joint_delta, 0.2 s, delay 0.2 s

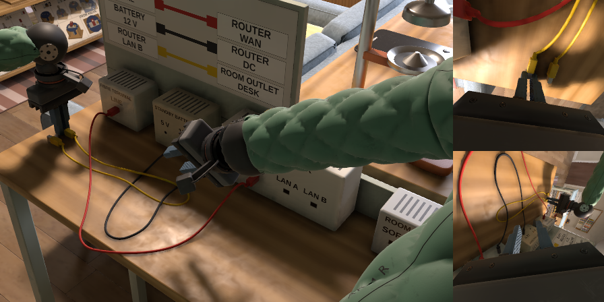R joints 129 23 -131 121 24 4 153, 640 146 140, 12 81 -58, -33 58 74, 31. L joints 87 77 -87 107 89 -90 121, 683 552 12, -1 0 -100, -100 -2 0, 7. Torso joints 508. Base. Camera 89 -380 721, 64 49 -60, 62 -79 1

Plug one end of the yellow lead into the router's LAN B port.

R498497502498500499500500 L532504493505512488493493 B500500500
